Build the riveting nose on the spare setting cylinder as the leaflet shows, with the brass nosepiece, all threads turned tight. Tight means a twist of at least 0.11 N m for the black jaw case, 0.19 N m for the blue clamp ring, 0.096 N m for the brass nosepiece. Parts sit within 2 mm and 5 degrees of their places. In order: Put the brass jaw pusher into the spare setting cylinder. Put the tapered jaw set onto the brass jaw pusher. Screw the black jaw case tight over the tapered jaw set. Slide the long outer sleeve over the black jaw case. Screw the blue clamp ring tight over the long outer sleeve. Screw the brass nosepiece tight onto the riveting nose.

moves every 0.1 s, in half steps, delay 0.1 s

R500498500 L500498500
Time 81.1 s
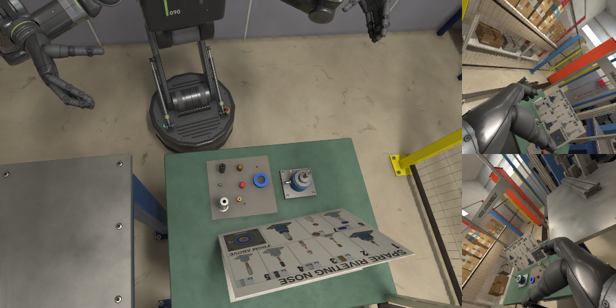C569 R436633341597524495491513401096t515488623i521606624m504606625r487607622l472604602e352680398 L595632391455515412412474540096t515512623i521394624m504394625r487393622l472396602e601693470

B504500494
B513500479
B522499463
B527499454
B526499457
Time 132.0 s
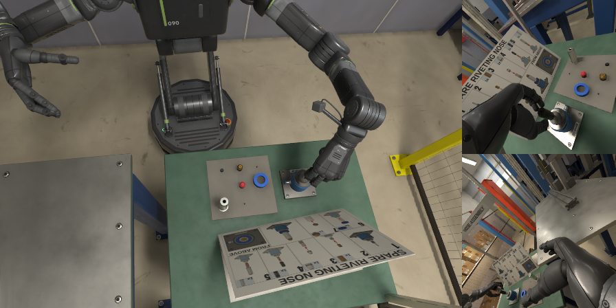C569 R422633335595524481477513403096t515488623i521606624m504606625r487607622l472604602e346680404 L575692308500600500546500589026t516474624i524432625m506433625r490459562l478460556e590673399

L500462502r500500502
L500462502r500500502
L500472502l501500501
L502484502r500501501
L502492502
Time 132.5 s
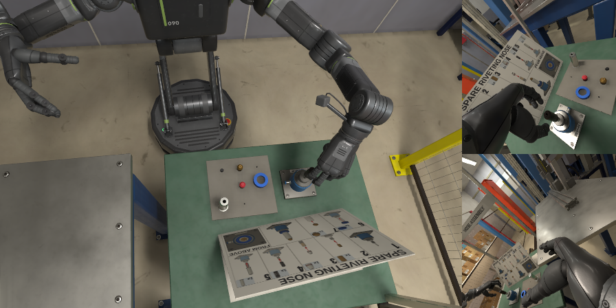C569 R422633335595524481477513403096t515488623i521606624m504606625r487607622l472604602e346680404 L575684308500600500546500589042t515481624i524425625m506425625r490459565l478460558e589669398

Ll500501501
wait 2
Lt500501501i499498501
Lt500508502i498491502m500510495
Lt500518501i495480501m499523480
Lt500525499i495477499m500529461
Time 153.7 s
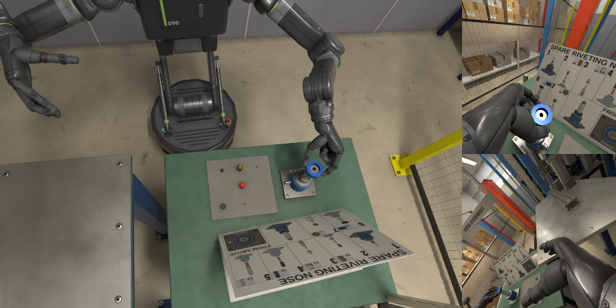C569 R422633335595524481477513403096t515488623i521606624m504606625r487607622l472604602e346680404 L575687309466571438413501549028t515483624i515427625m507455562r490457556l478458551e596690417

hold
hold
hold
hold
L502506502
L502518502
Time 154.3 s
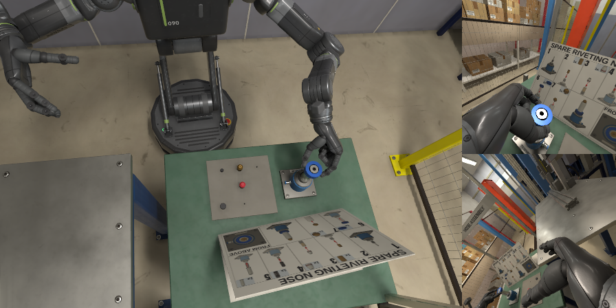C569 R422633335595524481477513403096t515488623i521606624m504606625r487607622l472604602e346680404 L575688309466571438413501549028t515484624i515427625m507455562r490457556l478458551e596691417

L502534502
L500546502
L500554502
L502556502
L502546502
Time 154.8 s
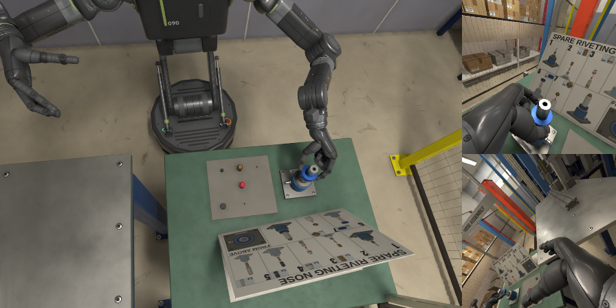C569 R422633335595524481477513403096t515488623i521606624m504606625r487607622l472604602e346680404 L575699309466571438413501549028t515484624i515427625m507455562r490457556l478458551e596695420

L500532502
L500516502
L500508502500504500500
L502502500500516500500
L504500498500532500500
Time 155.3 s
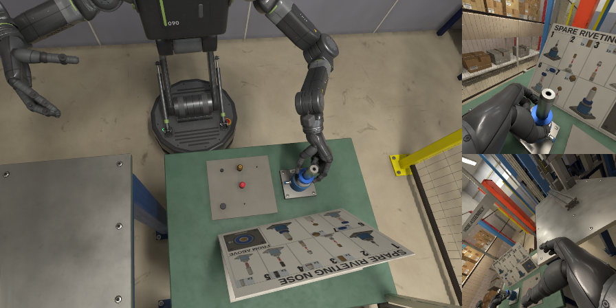C569 R422633335595524481477513403096t515488623i521606624m504606625r487607622l472604602e346680404 L575705309465571439414501551028t515483624i515426625m507455562r490457556l478458551e596698422

L506500499500542500500
L506500499500544500500
L504500498500544500500
L504498496500540500500e512476501
L504498498500526500500
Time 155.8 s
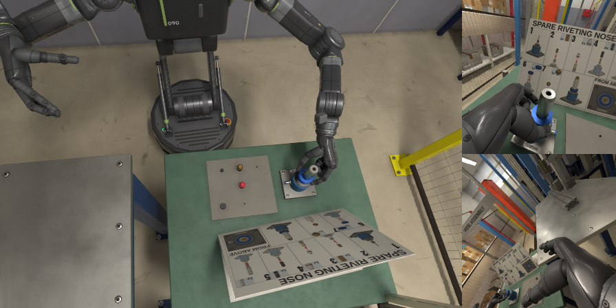C569 R422633335595524481477513403096t515488623i521606624m504606625r487607622l472604602e346680404 L575705309446571455436501577028t516483624i515427625m507455562r490457556l478458551e599693425

hold
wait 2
Lt500493499i501506499
L500496502t501500500i500501500
L500494502500502500500t500501500i500499500
L500494500t500502500i500499500
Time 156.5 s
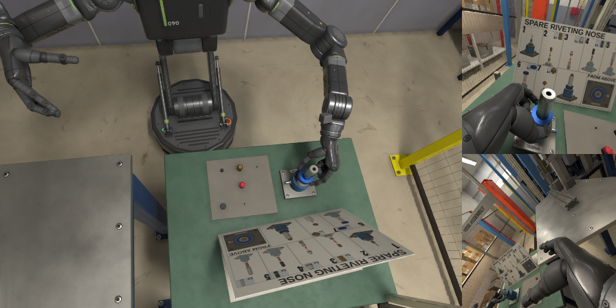C569 R422633335595524481477513403096t515488623i521606624m504606625r487607622l472604602e346680404 L575705309443571459442501582030t516485624i515426625m507455562r490457556l478458551e600691425

L504496486500498500500t500502500i500498500
L509500477500496498500t500502500i500497500
L523500490500496498500t500503500i500494500m500501504r500502504l501502502
L542500507500494498500i500495500m500501506l500501503
L559500498500494498500t499494500i500496500m500500507r500502507l501502505
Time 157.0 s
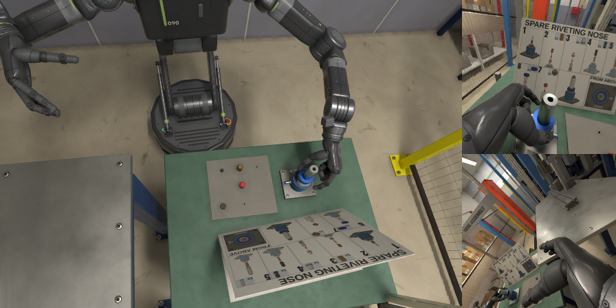C569 R421633335595524481477513403096t515488623i521606624m504606625r487607622l472604602e346680404 L577705307444572459442501581043t517496624i515421625m507456565r490458558l478459552e599691423

L562500485500494496500t497491500m500500506r500500504l500501504
L525500515500494498500t498487500m499500505r500500504
L473500559500494498500t501486500m499500504r500500502l500500502
L434500589500494498500t502491500r500500502
L425496582500496498500t501499500m500500501r500500502l500500502
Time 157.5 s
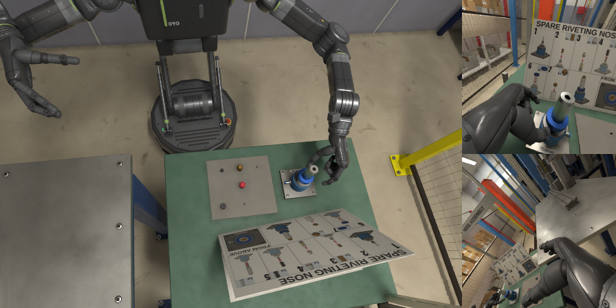C569 R422633335595524481477513403096t515488623i521606624m504606625r487607622l472604602e346680404 L582705313447573456438502578034t514486624i515418625m506456573r490459564l478460558e602690428

L457498527500496500500t501503500
L493498471r500501501l501500501e489504469
L492500443502498502500
L476500445502498502500i502502501
L488500448500498500500
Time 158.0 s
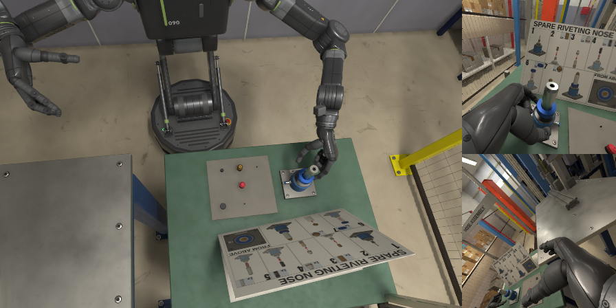C569 R422633335595524481477513403096t515488623i521606624m504606625r487607622l472604602e346680404 L575705314449573454435502576037t515488624i514415625m506456574r490460566l479460559e602690430

L517498452500496500500i502505501
L543496478
L549496509500496500500i499500500
L564498507
L563498491498494500500t499490501
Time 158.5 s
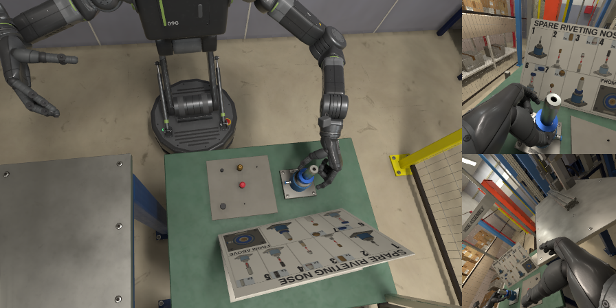C569 R421633335595524481477513403096t515488623i521606624m504606625r487607622l472604602e346680404 L579705308450573454433501574045t515497624i515419626m506456574r490460566l479460559e600691424

L523498515t500487501i500499500
L468502555500494500500t502487501
L427500582t503491500
L417496575500496500500t501500500
L453498525500496500500t500504500e501502506
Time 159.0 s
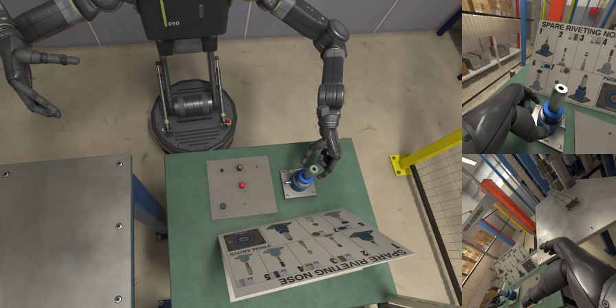C569 R422633335595524481477513403096t515488623i521606624m504606625r487607622l472604602e346680404 L577705318452573451430502571032t515483625i515418626m506456574r490460566l479460559e603691432

L495500471500496500500t500505500
L498500443
L482500444500498500500i502502500
L494498447500498500500
L521498454500498500500i502505500
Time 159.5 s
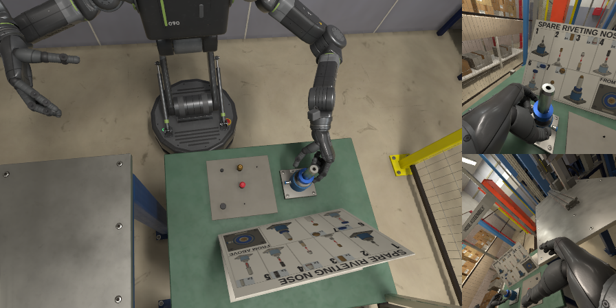C569 R422633335595524481477513403096t515488623i521606624m504606625r487607622l472604602e346680404 L573706311454573450427502569038t515488625i514415625m506456574r490460566l479460559e600693427

L544496485500496500500i501502500
L549498513i500499500
L563498511500494500500t499494500i499499500
L565498497498494500500t498490500
L522500517t500486500
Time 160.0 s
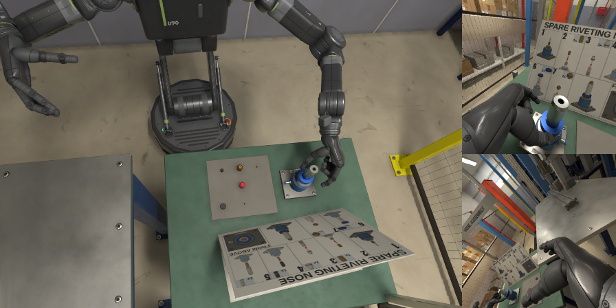C569 R421633336595524481477513403096t515488623i521606624m504606625r487607622l472604602e346680404 L583705309455573449426501567048t513499624i515418625m506456574r490460566l479460559e600692425

L464500552500496500500t503485500e517496544
L418500573500496500500t502491499e517500548
L412498567500494500500t501500500e507504531
L451500521t500504500
L499498472500496500500t500505501
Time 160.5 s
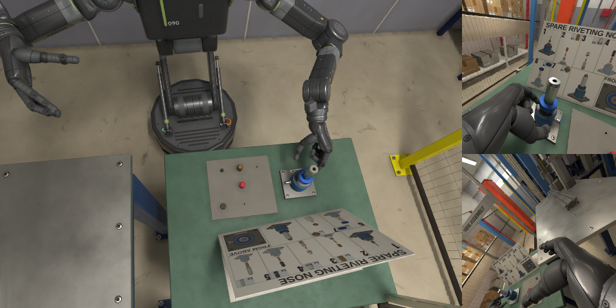C569 R422633335595524481477513403096t515488623i521606624m504606625r487607622l472604602e346680404 L573705320458573446423502563034t515484624i514415625m506456574r490460566l479460559e603692433

L502500444
L486500442500498500500i502502500
L492500449500498500500
L511498457500496500500i502505501
L519496476i501503500
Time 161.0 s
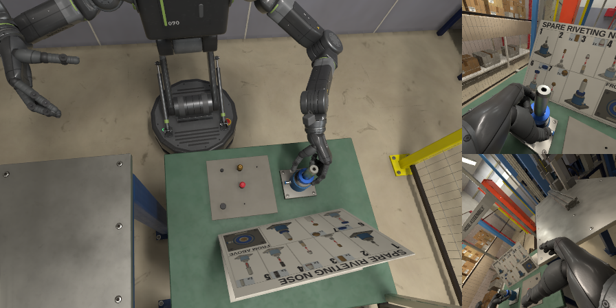C569 R422633335595524481477513404096t515488623i521606624m504606625r487607622l472604602e346680404 L573706309459573445421502561037t515488625i515418625m506456574r490460566l479460559e598695423

L511496491i500499500
hold
hold
hold
L524498517
L547498527500498502500t500497499
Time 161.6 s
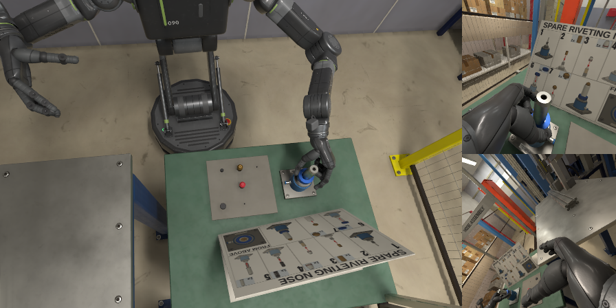C569 R421633335595524481477513403096t515488623i521606624m504606625r487607622l472604602e346680404 L575705306460573445420502560039t515491625i515418625m506456574r490460566l479460559e596695421

L571498516502496502500
L570498502500494500500t498491499
L522498519500494500500t500486500e514490520
L459502548500494500500t504486500
L410502565t502494500
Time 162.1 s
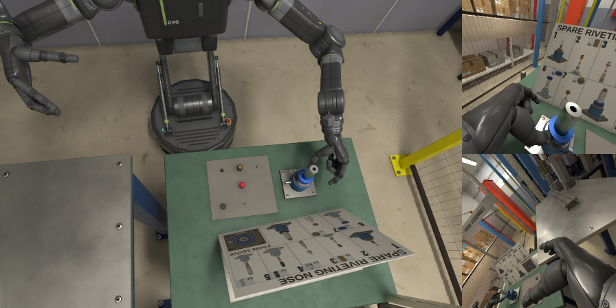C569 R422633335595524481477513403096t515488623i521606624m504606625r487607622l472604602e346680404 L586705311461573444419501558038t513490624i515417625m506456574r490460566l479460559e600692427

L407498556500496500500t501502501
L450498515500496500500t500505501
L501498470500496500500
L508500447i501504500
L494500441500498502500i502503501
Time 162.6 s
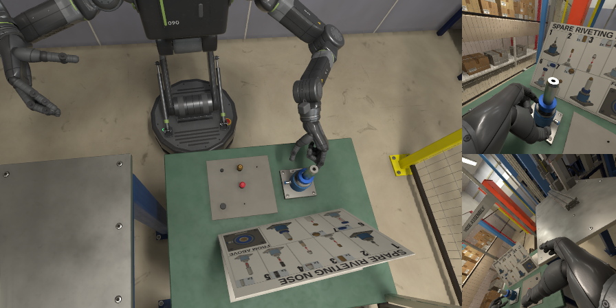C569 R422633336595524481477513403096t515488623i521606624m504606625r487607622l472604602e346680404 L573705318464573442416502554037t515488625i514416625m506456574r490460566l479460559e600695428

L506500448500498500500
L531498459500496500500i502505500
L547498493500496500500i500502500e510486505
L546498523500496500500i499499500
L560498523500496500500t499493500
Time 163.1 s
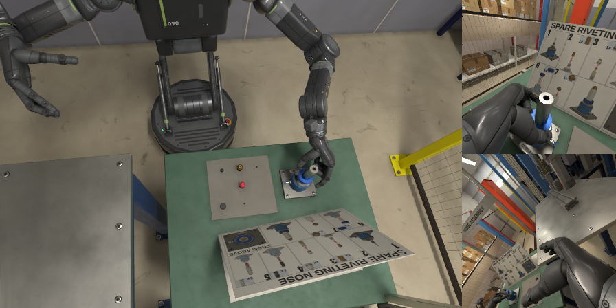C569 R421633335595524481477513404096t515488623i521606624m504606625r487607622l472604602e346680404 L577706307465573442415501553042t516495625i516420626m506456574r490460566l479460559e596696420

L565498509500496500500t499489500
L522500520500494500500t500486500
L457502544500494500500t503483500
L405500556t502490499
L400496547500496500500t501500500
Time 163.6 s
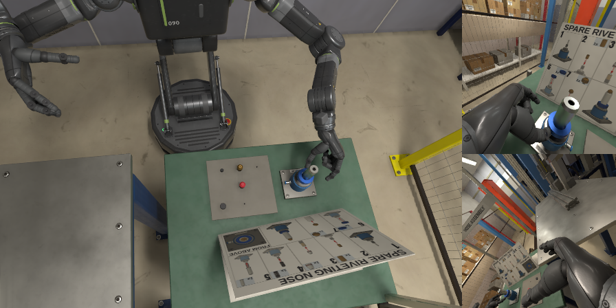C569 R422633335595524481477513403096t515488623i521606624m504606625r487607622l472604602e346680404 L582706314467573440413501550034t514486624i515418626m506456574r490460566l479460559e600694427

L449498510500496500500t500505501e488510483
L505500472500496500500e489500475
L514500447500498500500t500503500e482500460
L498500443500498500500i502502500
L510500449500498500500i502503500
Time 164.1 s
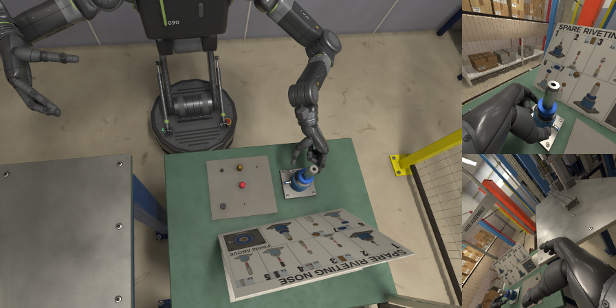C569 R422633335595524481477513403096t515488623i521606624m504606625r487607622l472604602e346680404 L573706315470573439411502546037t515488625i514416626m506456574r490460566l479460559e597696424

L534498464500496500500
L546498499
L543498529500496500500i500499500
L559498527500494500500
L565498513t498490500
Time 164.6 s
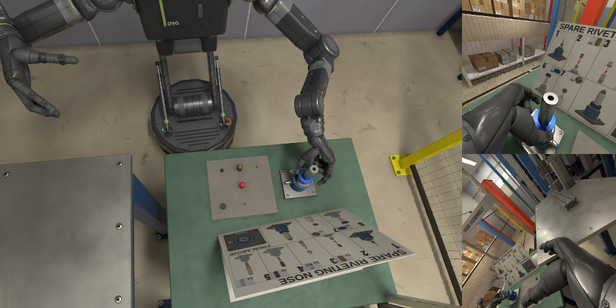C569 R421633335595524481477513404096t515488623i521606624m504606625r487607622l472604602e346680404 L578706309471573439410501544044t516497624i516419626m506456574r490460566l479460559e596696421

L520498522498494500500t500486501
L453502539t503484501e504504517
L400502547500496500500t503490500
L397498537500496500500t501500500
L449498504500496500500t500504500
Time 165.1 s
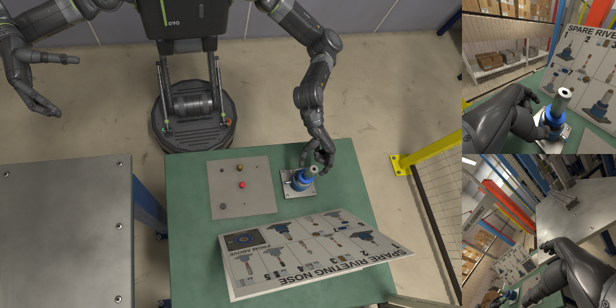C569 R422633335595524481477513403096t515488623i521606624m504606625r487607622l472604602e346680404 L576706317473573437409502541032t515484625i515418626m506456574r490460566l479460559e598696426

L507500473500496500500t500505500
L518500450502498500500t500503500i501505500
L502500444500498502500i501504500
L515498451500496500500t500501500i501504500
L538498468500496500500i501505500e499488488
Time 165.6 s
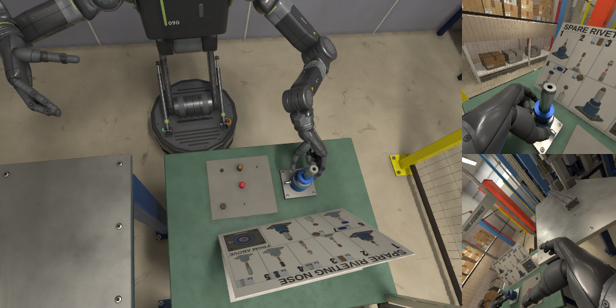C569 R422633335595524481477513403096t515488623i521606624m504606625r487607622l472604602e346680404 L572706311476573436407501537038t515488625i514415625m506456574r490460566l479460559e593699418

L546496503500496500500i501502500
L543498533i500499500
L555498534498496500500t499494500
L564498521500494500500t498490500
L518498524500494500500t500485500
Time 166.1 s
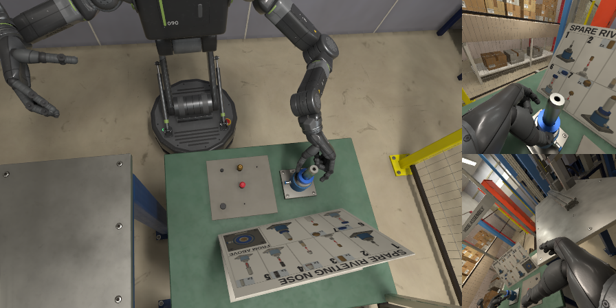C569 R421633335595524481477513403096t515488623i521606624m504606625r487607622l472604602e346680404 L580706311477573436406501535047t515499624i515419625m506456574r490460566l479460559e596697421

L456502533500494500500t503483500
L442502530t503489499
L468498517t501500500
Lt500505500
Lt500506501
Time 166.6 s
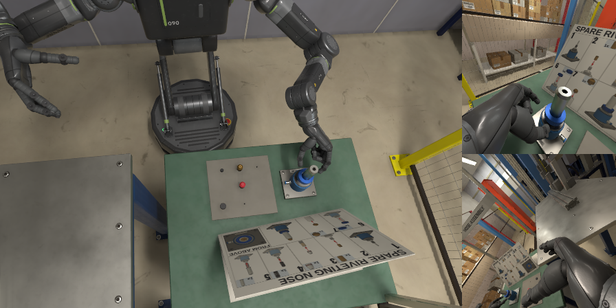C569 R422633335595524481477513403096t515488623i521606624m504606625r487607622l472604602e346680404 L578706317480573435405501531031t515483624i515418625m506456574r490460566l479460559e596698423

hold
hold
hold
L498498500
hold
hold
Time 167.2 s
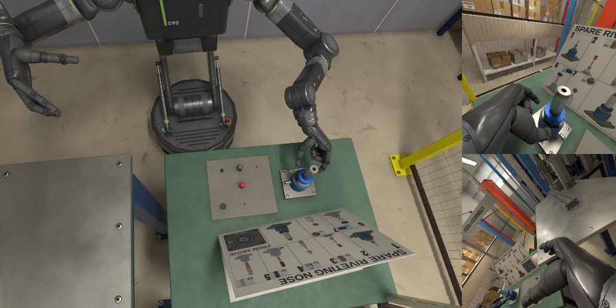C569 R422633335595524481477513403096t515488623i521606624m504606625r487607622l472604602e346680404 L577706317479573435405501531037t515489625i515418625m506456574r490460566l479460559e596698423

hold
L457500509e491506487
L422500514500498500500e479514472
L452498499500496500500
L511496473500496500500i500501500
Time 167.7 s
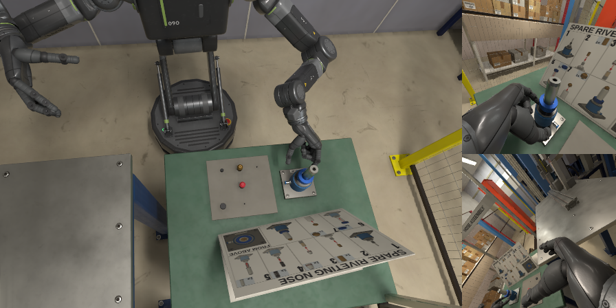C569 R422633335595524481477513403096t515488623i521606624m504606625r487607622l472604602e346680404 L569706319480573435405501530039t515489625i514413625m506456574r490460566l479460559e594699421

L524498450500498500500i502506501
L510500443498498500500
L519500452498498500500
L543500471500498500500i502506500
L549496507500496500500
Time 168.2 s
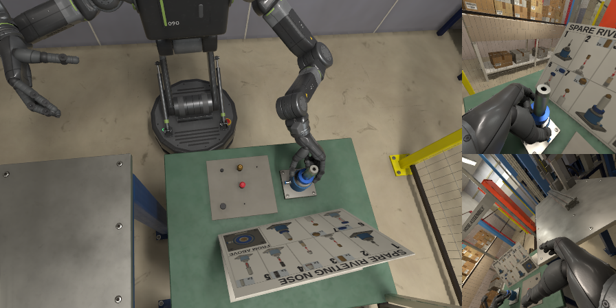C569 R422633335595524481477513404096t515488623i521606624m504606625r487607622l472604602e346680404 L574707308482573434404501527037t515489625i515418626m506456574r490460566l479460559e590700414

L540496537i500499500
L552496538498494500500t499494500i499498500e532486542
L562496525t498491500
L515498526500494500500t500486500
L448502531t503483500
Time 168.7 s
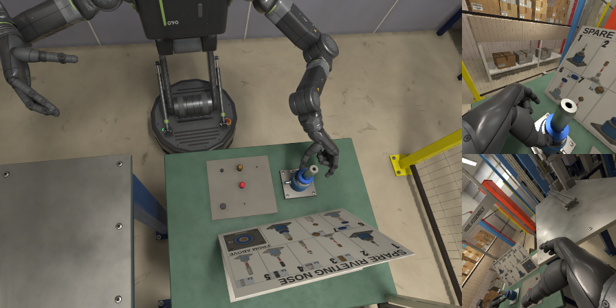C569 R421633336595524481477513403096t515488623i521606624m504606625r487607622l472604602e346680404 L585706314484573433403502524045t511497624i515418626m506456574r490460566l479460559e595697421

L392502526500496500500t503489500
L390500516500496500500t501500500
L448498494500494500500t500504500e474508465
L513498475t500505500
L527500455500498500500t500503500i502506500
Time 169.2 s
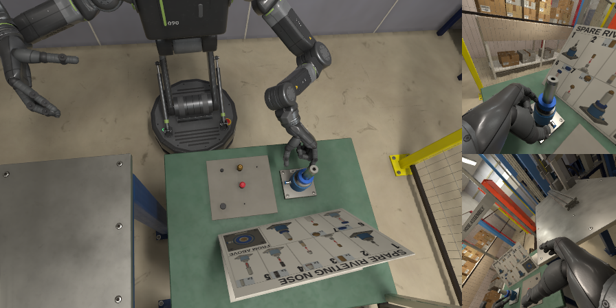C569 R421633335595524481477513403096t515488623i521606624m504606625r487607622l472604602e346680404 L568706317488573433402502520037t515486624i513414625m506456574r490460566l479460559e590701416

L516500445500498500500i503505500
L523500454500498500500
L545498475500498500500i502506500
L547496511498496500500
L536496540498496500500i500499500
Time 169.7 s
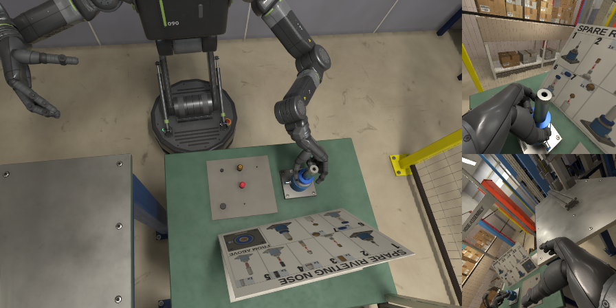C569 R421633335595524481477513404096t515488623i521606624m504606625r487607622l472604602e346680404 L576706308489573433402501518039t515492624i516420625m506456574r490460566l479460559e588699411

L550498544500496500500i499498500e533490544
L559498531500496500500t498491500e532486538
L511500525500494500500t500487500e510498515
L445502524500494500500t504484500e485514488
L392500516500496500500t503490500e460524459
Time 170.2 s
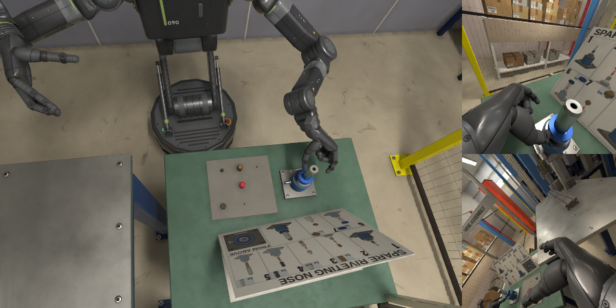C569 R422633336595524481477513403096t515488623i521606624m504606625r487607622l472604602e346680404 L582706316491573432401502514037t513489624i515418625m506456574r490460566l479460559e594698419

L389498506500496500500t501500500e451524448
L449498490500496500500t500504500e468510464
L515498475500496500500e492496485
L533500457500498500500e494490483
L522500448500498500500i503505501e485492472
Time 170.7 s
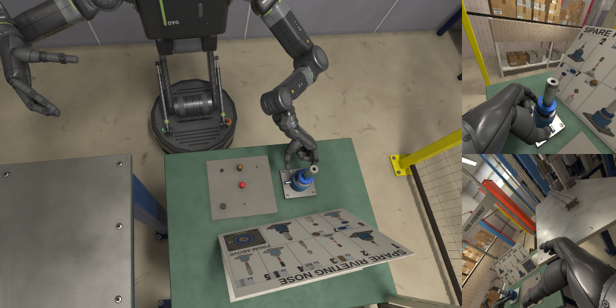C569 R421633335595524481477513403096t515488623i521606624m504606625r487607622l472604602e346680404 L570706315495573432400502510037t515488624i513415625m506456574r490460566l479460559e587702411

L529500459500498500500e494490483
L547500479500498500500i502506501
L547498515498496500500
L531498544498496502500t500500501i500499500
L545498547i499498500
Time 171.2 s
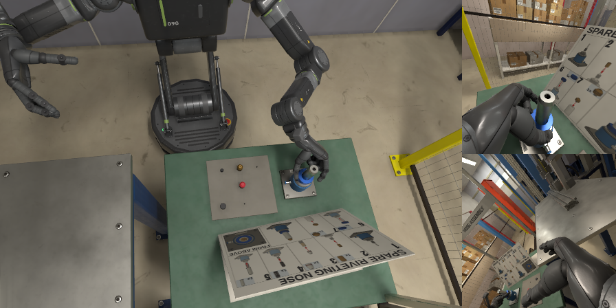C569 R421633335595524481477513404096t515488623i521606624m504606625r487607622l472604602e346680404 L577707309496573432400502508041t517494624i516420626m506456574r490460566l479460559e587700409

L557498534500496500500t498491501
L509498525500494500500t499487500e509498513
L444502520500494500500t502483500e480510482
L391502506500496500500t503488500e453518451
L390500496500496498500t501499500e444518442
